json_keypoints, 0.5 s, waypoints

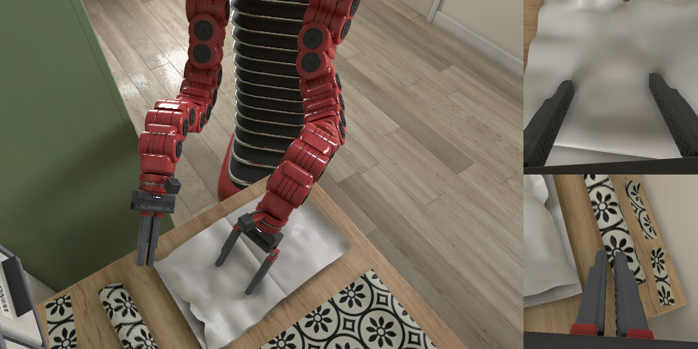R 801 -135 878, 88 6 -48, 34 -78 53, 7. L 775 43 816, 59 -37 -72, -53 -85 0, 80. Camera 1039 149 1595, -56 -11 -82, -19 98 0
{"right": {"points": [695.7, -142.4, 935.5, 796.2, -124.1, 871.2, 805.6, -145.2, 885.6]}, "left": {"points": [704.5, 86.9, 901.9, 748.8, 0.3, 815.7, 801.8, 84.8, 815.7]}}

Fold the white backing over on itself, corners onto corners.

{"right": {"points": [693.7, -141.5, 944.7, 792.6, -122.4, 877.9, 802.8, -144.6, 892.8]}, "left": {"points": [705.1, 88.0, 898.1, 748.0, 1.2, 811.3, 801.6, 85.6, 811.0]}}
